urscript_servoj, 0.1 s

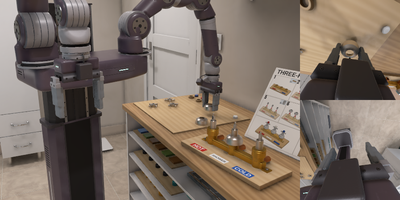R joints 4 1 37 110 0 32 -3, 358 -205 260, 0 0 -100, 0 -100 0, 94. L joints 76 48 33 86 0 14 7, 154 555 52, 0 -1 -100, 99 -14 0, 57. Torso joints 860. Base. Camera 1013 -526 491, -74 61 -29, 64 77 -1
servoj([0.0611, 0.0103, 0.6522, 1.9265, -0.0016, 0.5537, -0.0596]) # right
rq_move(0) # right
servoj([1.3178, 0.8330, 0.5727, 1.4995, -0.0052, 0.2400, 0.1211]) # left
rq_move(101) # left
set_torso([0.860])
set_base([0.000, 0.000, 0.0000])

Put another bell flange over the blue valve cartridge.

servoj([0.0621, 0.0112, 0.6521, 1.9255, -0.0004, 0.5540, -0.0617]) # right
servoj([1.2336, 0.7167, 0.5778, 1.5914, -0.0051, 0.2622, 0.2195]) # left
rq_move(128) # left
